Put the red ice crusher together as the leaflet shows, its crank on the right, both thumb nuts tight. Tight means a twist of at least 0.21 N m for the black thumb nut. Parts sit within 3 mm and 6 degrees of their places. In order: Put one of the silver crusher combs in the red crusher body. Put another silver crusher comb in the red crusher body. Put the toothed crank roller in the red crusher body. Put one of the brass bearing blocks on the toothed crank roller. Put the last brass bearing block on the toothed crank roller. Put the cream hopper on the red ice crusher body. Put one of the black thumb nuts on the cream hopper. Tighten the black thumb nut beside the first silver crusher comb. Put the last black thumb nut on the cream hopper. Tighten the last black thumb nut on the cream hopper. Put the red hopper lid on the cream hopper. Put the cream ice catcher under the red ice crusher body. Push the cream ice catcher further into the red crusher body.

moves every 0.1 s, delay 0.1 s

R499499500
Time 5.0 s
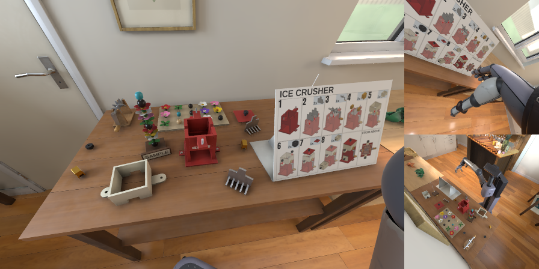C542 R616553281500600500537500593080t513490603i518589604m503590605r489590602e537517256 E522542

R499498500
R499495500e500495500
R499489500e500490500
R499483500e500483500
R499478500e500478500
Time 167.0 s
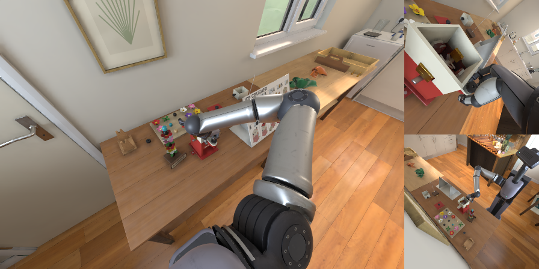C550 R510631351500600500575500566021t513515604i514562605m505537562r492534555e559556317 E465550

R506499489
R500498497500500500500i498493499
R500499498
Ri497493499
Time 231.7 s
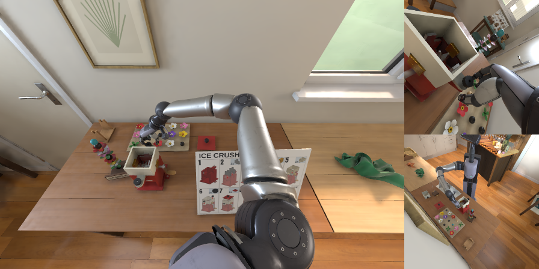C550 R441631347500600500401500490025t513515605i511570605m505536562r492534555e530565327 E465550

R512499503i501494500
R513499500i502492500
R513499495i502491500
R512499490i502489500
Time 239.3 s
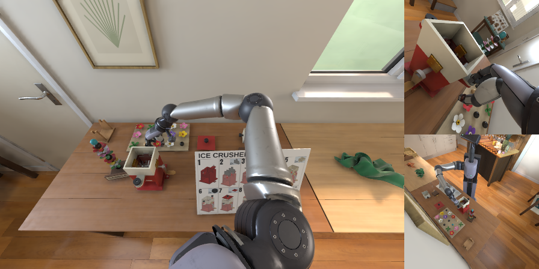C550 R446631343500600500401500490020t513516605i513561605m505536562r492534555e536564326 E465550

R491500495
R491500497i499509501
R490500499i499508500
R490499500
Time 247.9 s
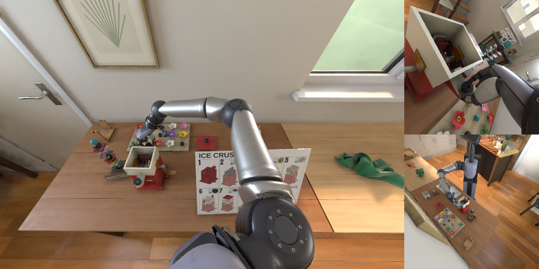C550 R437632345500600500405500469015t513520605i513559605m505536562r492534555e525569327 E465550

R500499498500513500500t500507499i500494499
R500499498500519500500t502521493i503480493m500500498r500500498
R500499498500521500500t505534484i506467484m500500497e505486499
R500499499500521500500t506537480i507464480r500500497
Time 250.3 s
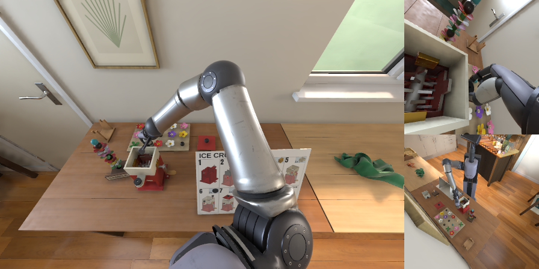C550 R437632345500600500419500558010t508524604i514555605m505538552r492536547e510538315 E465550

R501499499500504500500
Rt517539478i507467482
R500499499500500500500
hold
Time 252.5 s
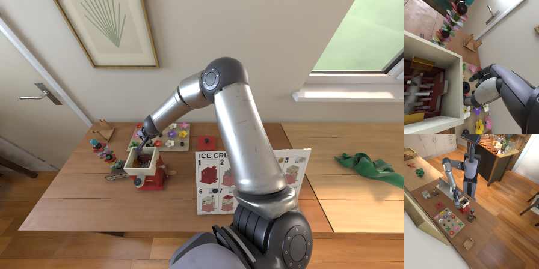C550 R440626346500600500423500564024t512514604i512565605m505537562r492534555e511535313 E465550

R549488520500520500500
R556495524500522500500
R558500525500523500500
R559502525500524499500
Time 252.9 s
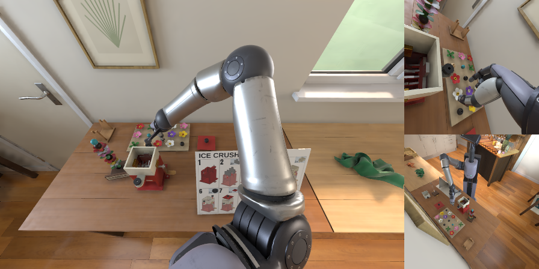C550 R455624353499600500438499579024t512514604i512565605m505537562r492534555e523531312 E465550

R559503525500524499500
R559502525500524499500
R559502525501524499500
R559502524501524499500
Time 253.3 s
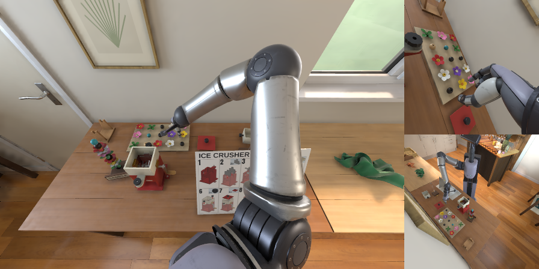C550 R478625363499600500465500594024t512514604i512565605m505537562r492534555e534531313 E465550

R559504525500524499500
R558508525500524500500
R555518524500523500500
R551530522500521500500
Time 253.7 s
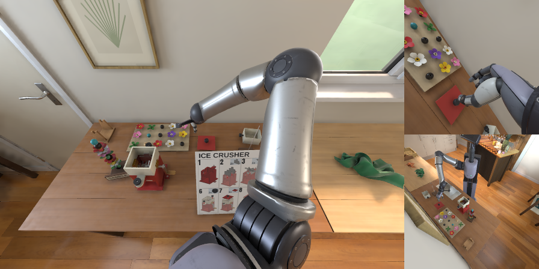C550 R494628370499600500488500599024t512514604i512565605m505537562r492534555e542533313 E465550

R541545517500517499500
R530554512500512499500
R517553506
R508546502501503500500
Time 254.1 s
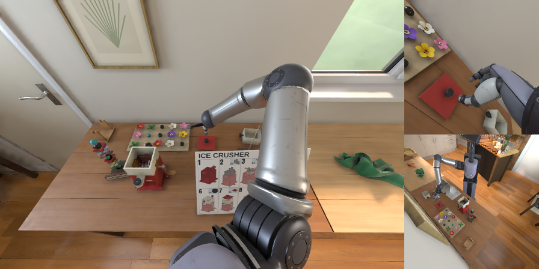C550 R506644375500600500504500600024t512514604i512565605m505537562r492534555e544544319 E465550

R502530500501501500500
hold
hold
hold
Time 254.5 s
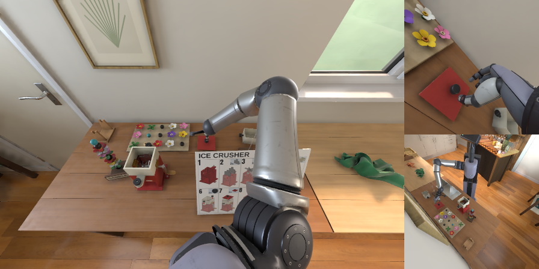C550 R506652375500600500505500600024t512514604i512565605m505537562r492534555e543550321 E465550

hold
R499509500t500497500i500502500
R497518502
R497525502i500502500
R497525501500499500500
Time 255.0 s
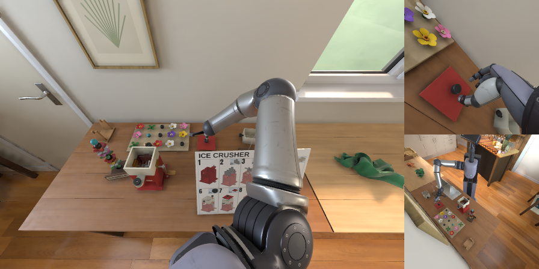C550 R506655376500600500505500600027t512512604i512566605m505537562r492534555e542554323 E465550

R499522499
R500517499
R500510499
R500504499500500500500
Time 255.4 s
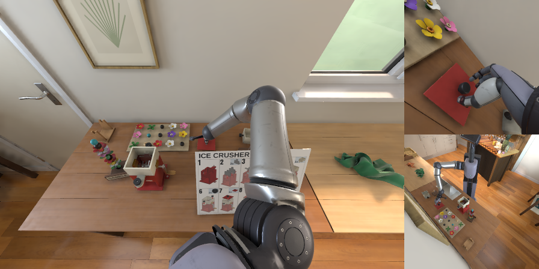C550 R506662376500600500504500600027t512511604i512567605m505537562r492534555e540559325 E465550

hold
hold
Rt500505500i500496500
Rt500506500i500495500
Ri500495500
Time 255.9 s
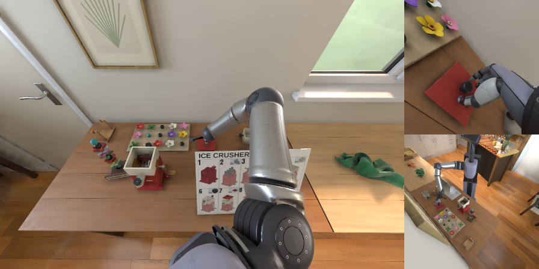C550 R506663376500600500504500600025t512513605i512565605m505537562r492534555e540559325 E465550

Rt500505500i500495500
Rt500504500i500495500
Rt500504500i500495500
Rt500504500i500495500
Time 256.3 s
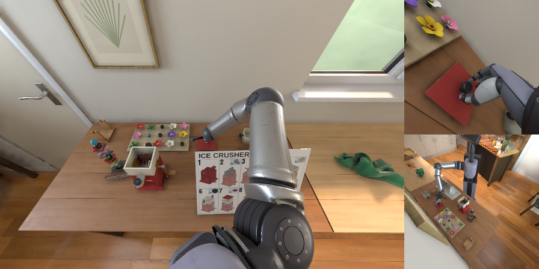C550 R506663376500600500504500600016t512519605i513559605m505537562r492534555e540559325 E465550

Rt500504500i500495500
Rt500505500i500495500
Rt500501500i500498500
Rt501507498i501492498m500500499r500500499
Rt501513496i502486495m500500497r500500497
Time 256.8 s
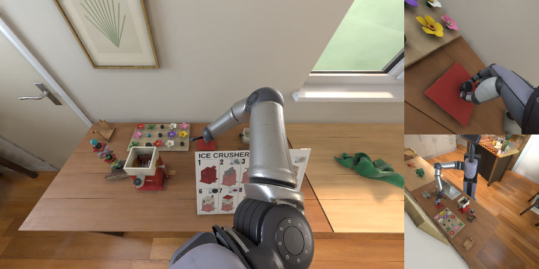C550 R506663376500600500504500600011t512522604i513555605m505537561r492534554e540559325 E465550

R499498499t502517495i503482494
R499492499i503484494m500500497
R499485499t502518495i503483495m500500497r500500498
R500479499r500500498
R500477499m500500497r500500498
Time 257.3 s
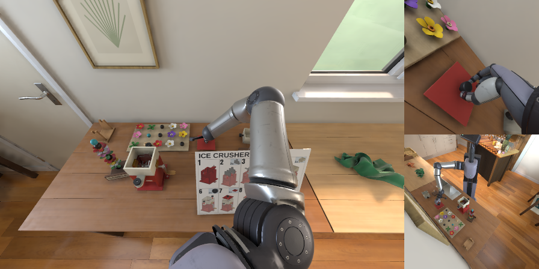C550 R506661376500600500504500600010t513523604i513555605m505537558r492534552e541556324 E465550

R500482499
Ri502483494m500500497r500500498
hold
hold
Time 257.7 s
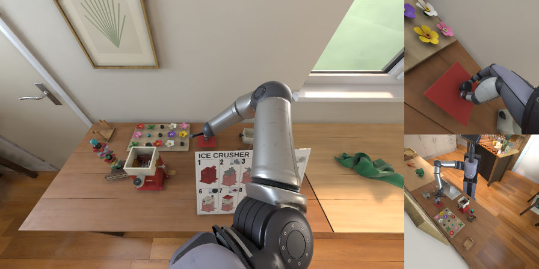C550 R506656376500600500504500600010t513523605i512555605m506537555r492534549e542553323 E465550

R499499499m500501498r500501498
hold
R499491499
R499478499
R497461497r499501499
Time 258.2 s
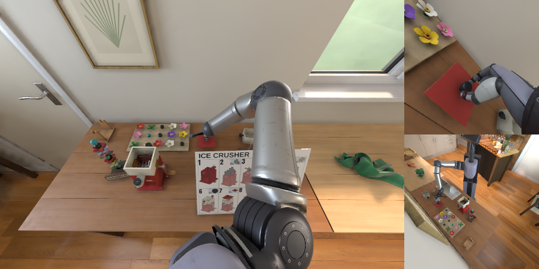C550 R506654376500600500504500600011t513523605i513555605m506538553r492535547e543552322 E465550

R495445495
R489435491
R483431486
R475434479
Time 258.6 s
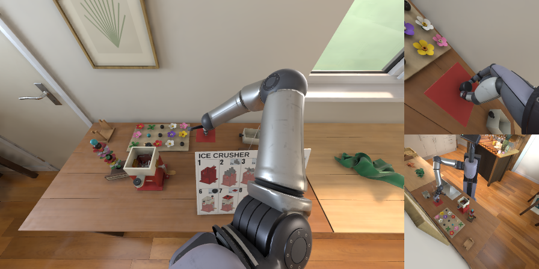C550 R504638375500600500504500600011t513523605i513555605m506538553r491536546e544539316 E465550

R467440473
R459449467
R452458462500499500500
R448467458
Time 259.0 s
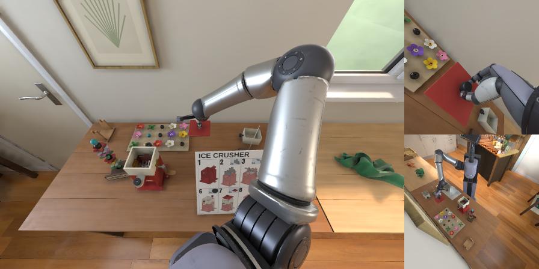C550 R493619366500600500504500600011t513523605i513555605m506538553r491536546e540527308 E465550

R445475456e469482486
R443480455e465486488
R442483455500500500500e462489489
R442484455501499500500e460490487
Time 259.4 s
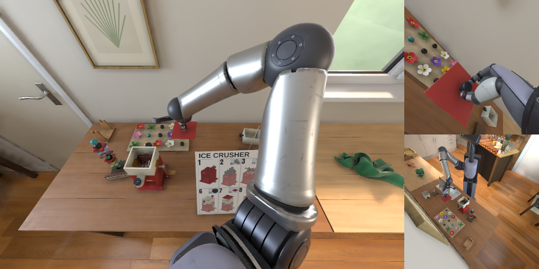C550 R475610352500600501504499600011t513523605i513555605m506538553r491536546e529521303 E465550

R442485454e459492486
R442485454e459494485
R442485454e458497484
R443489455e457500483
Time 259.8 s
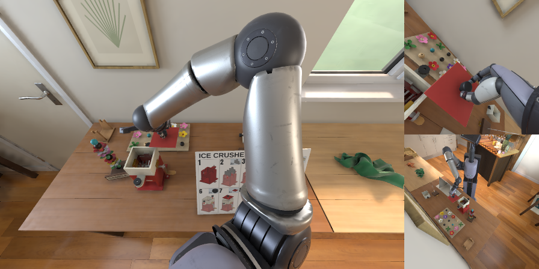C550 R456606338500600502503498600011t513523605i513555605m506538553r491536546e515519298 E465550

R445498456500499501500e455505484
R455511464
R471524477
R486527489
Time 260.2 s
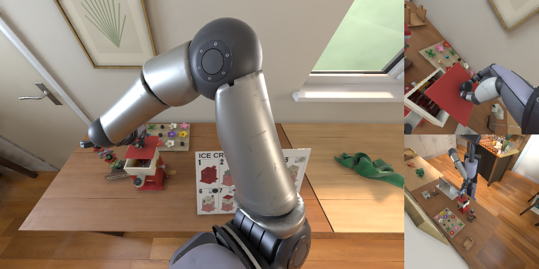C550 R440606325500600502502498600011t513523605i513555605m506538553r491536546e501521294 E465550

R496519496
R500508499
hold
hold
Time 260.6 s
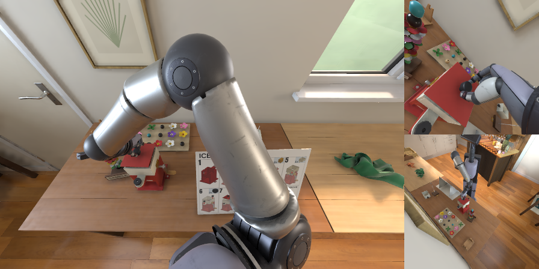C550 R437612323499600502502498600011t513523605i513555605m506538553r491536546e498523294 E465550

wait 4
R500500500
hold
hold
R500499499
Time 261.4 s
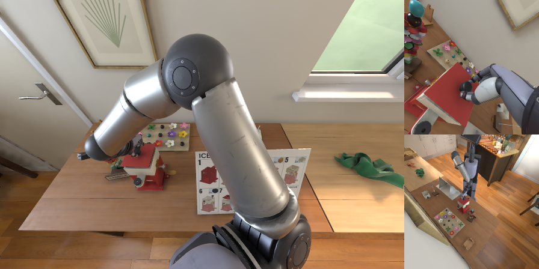C550 R438612324499600502502498600011t513523605i513555605m506538553r491536546e498523294 E465550

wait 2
R501500499500499500500
R501501500498498500500t501518494
R501503501498497501500
R501505500498498501500
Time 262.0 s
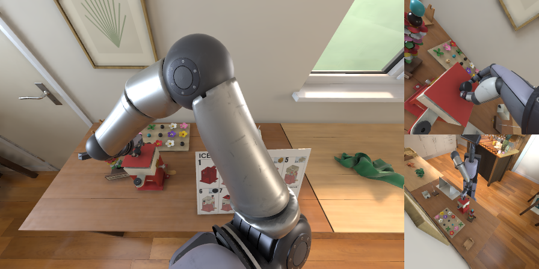C550 R438613324499600500500500600010t512523604i512555605m506538553r491536546e499523295 E465550

R500506500
R500507499
R500507499
R500507499
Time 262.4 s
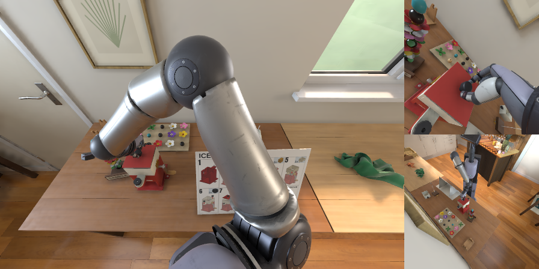C550 R438615324498600500500500600010t512523604i512555605m506538553r491536546e498524295 E465550

hold
R500502499
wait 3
Rt501515496i503485495
Rt500506499i501494499
Rt500499500i500501500
Rt500498500i500502500
Rt500497500i500503500
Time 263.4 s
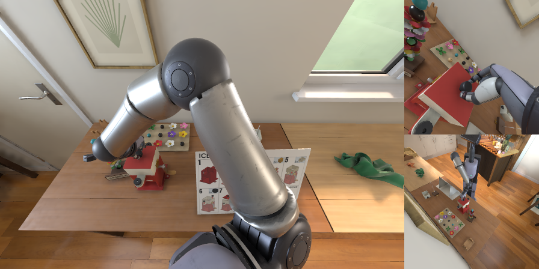C550 R438616324498600500500500600013t513521605i513557606m506538553r491536546e497524295 E465550

Rt500496500i500504500
Rt500491500i500510500m500499503r500499503
Rt500493500i500508500m500500505r500499504
Rm500500505r501499504
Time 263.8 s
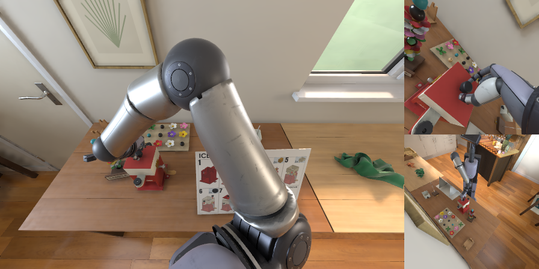C550 R438616324498600500500500600024t512514605i513565606m506537555r491535549e497524295 E465550

Rm500500505r501499505
Rm500500504r500499505
Rm500499504r500499504
hold
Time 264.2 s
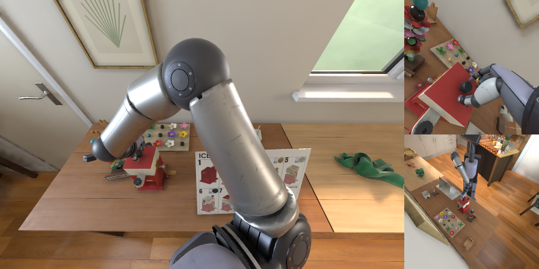C550 R438616324498600500500500600026t512513605i513566606m506537561r491534554e497524295 E465550

R500492499r500500501e505499502
R500483499e510495501
R500474499e513492500
R500471500
